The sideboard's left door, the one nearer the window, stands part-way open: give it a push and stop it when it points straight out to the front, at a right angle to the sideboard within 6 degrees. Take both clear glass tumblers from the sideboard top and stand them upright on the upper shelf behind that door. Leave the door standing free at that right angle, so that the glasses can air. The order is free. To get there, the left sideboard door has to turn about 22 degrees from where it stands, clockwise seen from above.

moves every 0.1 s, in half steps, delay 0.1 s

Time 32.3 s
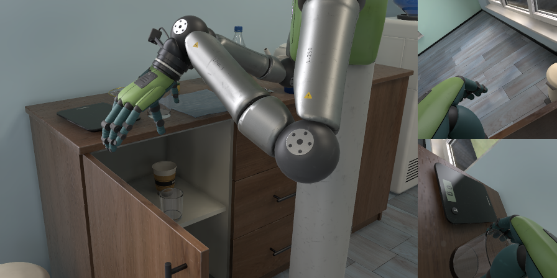C521 R469588573485595527402482506089t515494625i521598625m504600625r488600622l472600604e571576598 L471577456493599512581499558096t515512623i521396625m504393625r487393622l472396602e544564403

Rt500509499i501500500m500488500r500488500l501493503
Rt500506500i500501500m500494500r500493500l501491504
Rt500508501i500495500m500501500l500492503
Rt500517501i499488500m500499500r500498500
Rt500524500i500486500m500496500
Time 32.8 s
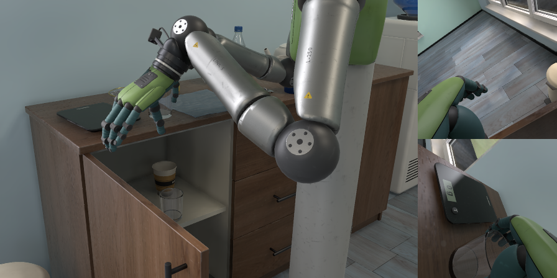C521 R469588573485595527402483506074t516502624i521591625m504591625r488588622l473592608e571576598 L471577457493599512581499558096t515512623i521396625m504393625r487393622l472396602e544564403

Rt500522499m500494499r500497500
R499494501500504500500t500523498i500486500m500492499l500498500
R500484500500508500500i499486500
R501466496501512501500l500498500
R504452493501514501500
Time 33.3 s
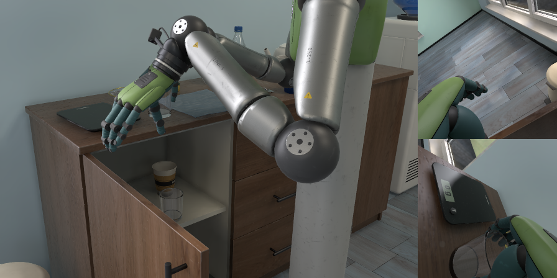C521 R469587573486595527402483508071t516504625i521589625m504591625r487588622l473587609e570576597 L471577457493599512581499558096t515512623i521396625m504393625r487393622l472396602e544564403

R507456493500512500500
R507468495500508500500
R503484497
hold
hold
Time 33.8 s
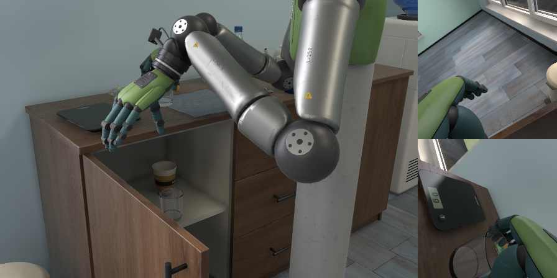C521 R470578572487595528403482517071t516504625i521589625m504591625r487588622l473586609e565577592 L471577457493599512581499558096t515512623i521396625m504393625r487393622l472396602e544564403

R500498500
hold
R505498494
R512498487
R524496471501502499500
R538494456
R551496439500502500500
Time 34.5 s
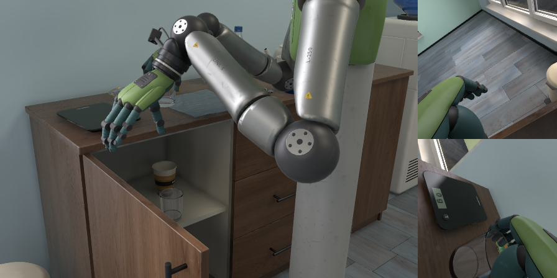C521 R473578569488595529403482517071t516504625i521589625m504591625r487588622l473586609e566578591 L471577457493599512581499558096t515512623i521396625m504393625r487393622l472396602e544564403

R565500427500504500500
R571510424t498523499m501493500r501497500e534514461
R574522426500504497500e543512469
R571540438
R569556446500502497500
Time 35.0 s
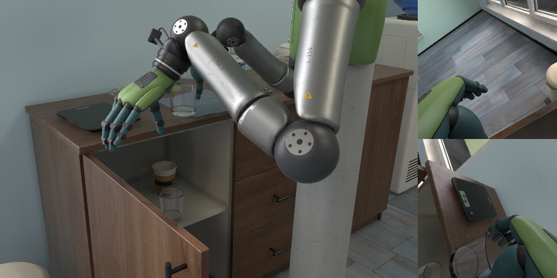C521 R490580550489595529404483520071t515504625i521589625m504591625r488588622l473586609e574581581 L471577457493599512581499558096t515512623i521396625m504393625r487393622l472396602e544564403

R565572459499502499500
R560582471499504499500
R556588484e563492517
R552592494500502500500e556488528
R543596507500504500500t501524499e548488528
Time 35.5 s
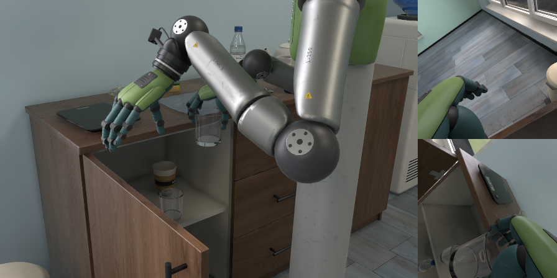C521 R507600540491595529404484523071t514504625i521588625m504591625r488588622l473586609e593581580 L471577456493599512581499558096t515512623i521396625m504393625r487393622l472396602e544564403

R533598514499506499500e536488523
R519598529500508500500e523490522
R507596542500510500500e512492522
R495588553500510500500e499494521
R485582560500510500500e491496522
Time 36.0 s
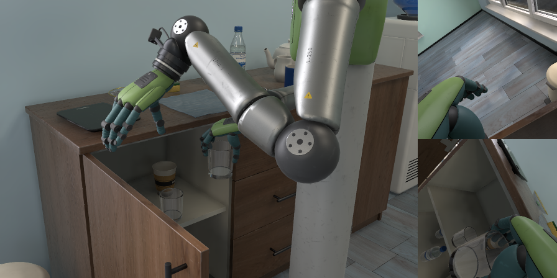C521 R515627546492595530406484529071t515504625i521588625m504591625r488588622l473586609e601578587 L471577457493599512581499558096t515512623i521396625m504393625r487393622l472396602e544564403

R477578569500510500500
R474574572500510500500
R472570575501512501500
R469568578501512501500
R466566578500512500500
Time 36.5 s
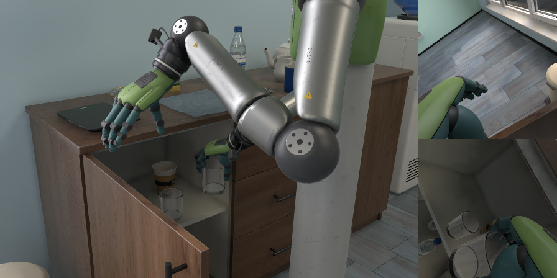C521 R509649565495595531409483538071t515504625i521588625m504591625r488588622l473586609e597578591 L471577457493599512581499558096t515512623i521396625m504393625r487393622l472396602e544564403

R467564576500512500500e461502510
R465560574500512500500
R462560574501512501500
R464556559501512501500
R471550546500512500500
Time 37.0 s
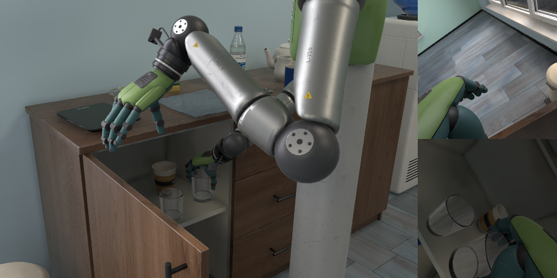C521 R500667585499595531414483548071t515504625i521588625m504591625r488588622l473586609e586579592 L471577457493599512581499558096t515512623i521396625m504393625r487393622l472396602e544564403

R478540526499510501500
R488530513500508500500
R496522504500506500500
R499516501500504500500
R500512500
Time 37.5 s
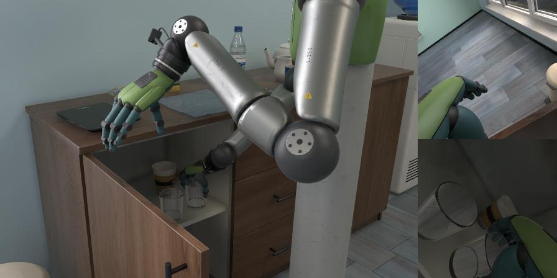C521 R495677593501595531418483555071t515504625i521588625m504591625r488588622l473586609e576580587 L471577457493599512581499558096t515512623i521396625m504393625r487393622l472396602e544564403

R499510499500504500500
R499508499
R500506500
hold
hold
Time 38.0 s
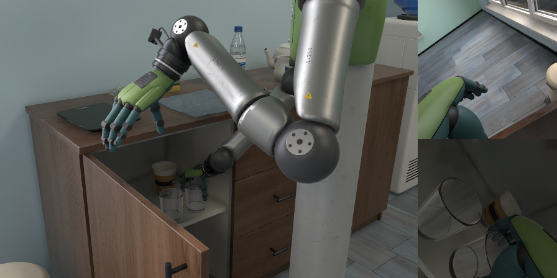C521 R495680593502595531420483557071t515504625i521588625m504591625r488588622l473586609e574580584 L471577457493599512581499558096t515512623i521396625m504393625r487393622l472396602e544564403

hold
R503502500501502501500t501512500i500494500m500497500r500498500
R503500500t501500500i500499500m500499500r500499500
R501500499500500500500t500499500i500501500m500501500r500501500l500501500
Rt500498500i500501500m500502500r500502500
Rt500499500i500502500m500503500r500503500l501500500
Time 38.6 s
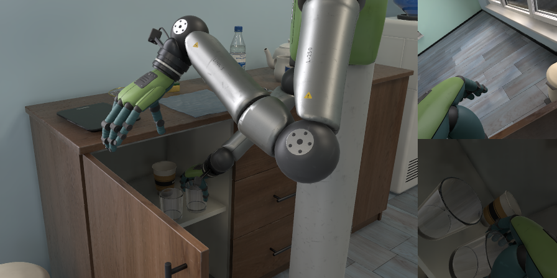C521 R495680593502595531420483558074t515502625i521590625m504592625r488589622l473587609e574580584 L471577457493599512581499558096t515512623i521396625m504393625r487393622l472396602e544564403

Rt500498500i500503500m500503500r500503500l501501500
Rt500492500i500510500m500508500r500511500l500508497
Rt500487499i500514499m500512500r500515500l499514495
Rr500511500l499513495
Rr500507499l499508496
Rl499505497
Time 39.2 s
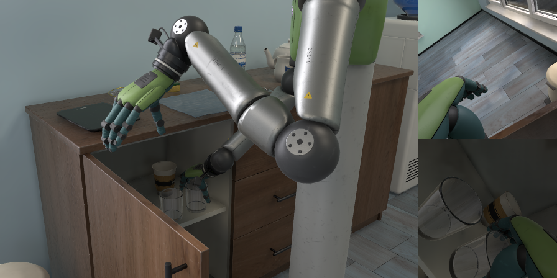C521 R495680593502595531420483558096t515490624i521604624m504605626r488604622l473600605e574580584 L471577457493599512581499558096t515512623i521396625m504393625r487393622l472396602e544564403

R500496500r500502500
R499492499
R499488499
R499482499
R499472499
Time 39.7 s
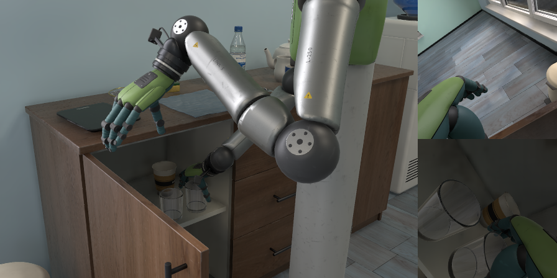C521 R495678592502595531420483558096t515488623i521605624m504606625r488607622l472601604e575580585 L471577456493599512581499558096t515512623i521396625m504393625r487393622l472396602e544564403

R496462496
R497452486501498501500e522496520
R499442475503496500500
R501444449503496500500
R503452423501496499500
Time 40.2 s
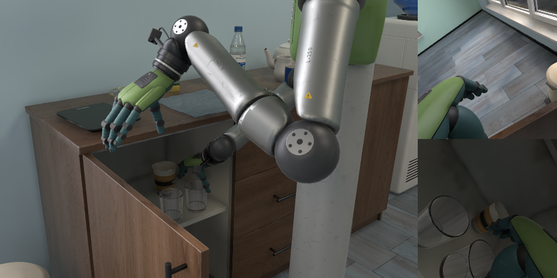C521 R494667589501595532419482556096t515488623i521605624m504606625r488607622l472601604e581580589 L471577457493599512581499558096t515512623i521396625m504393625r487393622l472396602e544564403

R501460408499494499500
R501464402497494497500
R503468402496494496500e497508462
R502468401494494497500e494506462
R502468404494496497500e494506456
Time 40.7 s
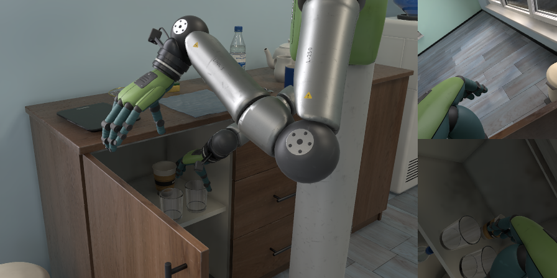C521 R495656565501595530416484552096t515488623i521605624m504606625r488607622l472601604e583582580 L471577456493599512581499558096t515512623i521396625m504393625r487393622l472396602e544564403

R504470405494496497500e495506452
R504472416494496497500e496504458
R504476430494496497500
R504484452496496499500
R502490469
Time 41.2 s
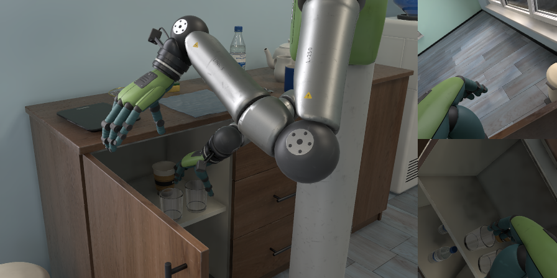C521 R496648542502597526414489550096t515488623i521605624m504606625r488607622l472601604e582583569 L471577457493599512581499558096t515512623i521396625m504393625r487393622l472396602e544564403

R499494486499500499500
R500498494
hold
hold
hold
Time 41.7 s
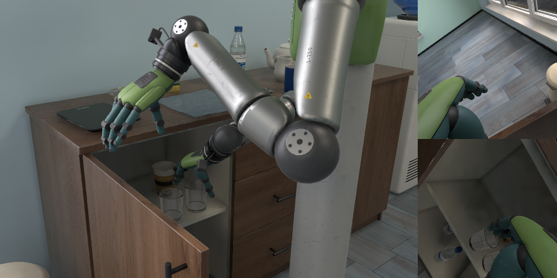C521 R496647537502597524414490549096t515488623i521605624m504606625r488607622l472601604e581583567 L471577457493599512581499558096t515512623i521396625m504393625r487393622l472396602e544564403

hold
hold
hold
hold
hold
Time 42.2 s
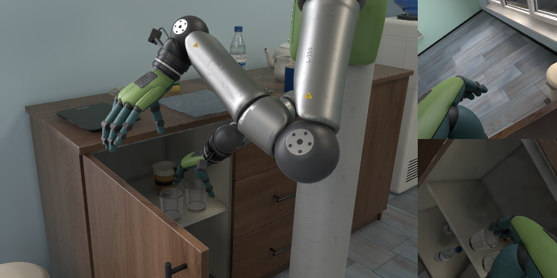C521 R496647537502597524413490549096t515488623i521605624m504606625r488607622l472601604e581583567 L471577456493599512581499558096t515512623i521396625m504393625r487393622l472396602e544564403

done
